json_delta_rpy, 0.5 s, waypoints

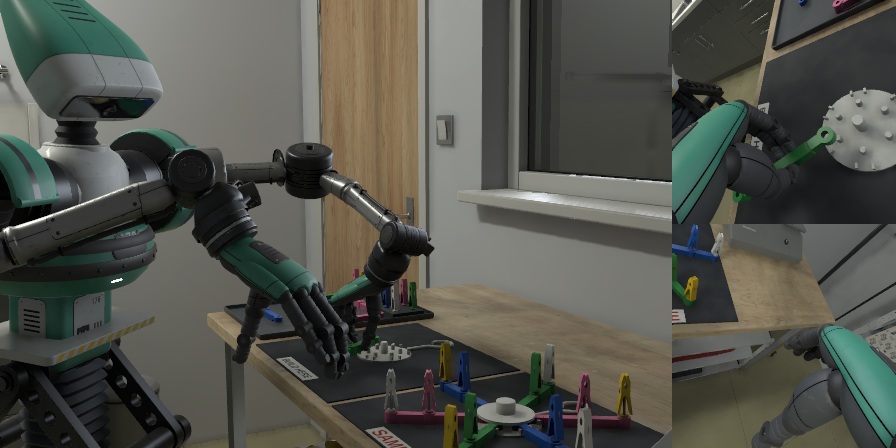R 524 -285 186, 0 0 -100, 100 0 0, 96, tips 15 -12 123, 21 106 124, 4 106 125, -13 107 122, -28 104 102. L 416 250 50, 0 -2 -100, 96 -28 1, 10, tips 16 -35 124, 24 -61 125, 6 -59 125, -10 -43 56, -22 -42 51. Base. Camera 876 -1049 441, -36 93 -13, 93 36 -2

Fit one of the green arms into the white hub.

{"right": {"position": {"x": -0.2, "y": 0.2, "z": 0.4}, "rotation": {"roll": -0.1, "pitch": -0.1, "yaw": 0.0}}, "left": {"position": {"x": -0.8, "y": 7.3, "z": -10.5}, "rotation": {"roll": -0.8, "pitch": 0.0, "yaw": -1.9}, "grip": 0.00, "thumb": {"thumb_x": 0.1, "thumb_y": -6.7, "thumb_z": -2.0}, "index": {"index_x": -0.7, "index_y": 3.1, "index_z": -1.5}, "middle": {"middle_x": -0.2, "middle_y": 4.9, "middle_z": -2.0}, "ring": {"ring_x": -0.1, "ring_y": -0.3, "ring_z": -0.1}, "little": {"little_x": 0.4, "little_y": 0.0, "little_z": -0.1}}, "base": {"forward": 0.4, "left": -0.3, "turn_left": 0.0}}
